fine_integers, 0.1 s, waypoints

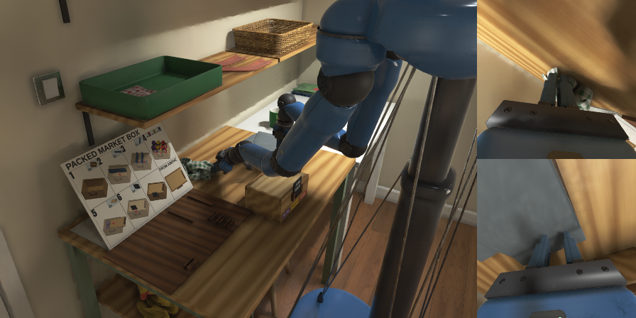R 438 -319 66, 0 0 -100, -96 28 0, 30. L 655 -123 26, 74 -19 -64, -13 90 -41, 11. Base. Camera -124 996 815, 45 -75 -48, -86 -51 0
43771,-31895,6628,-18861,25100,28,2954,65464,-12297,2568,-3628,22755,-4221,1076,0,0,0

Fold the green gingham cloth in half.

43725,-31881,6613,-18861,25100,29,2954,65679,-12259,2603,-3598,22798,-4146,76,28,-26,-1
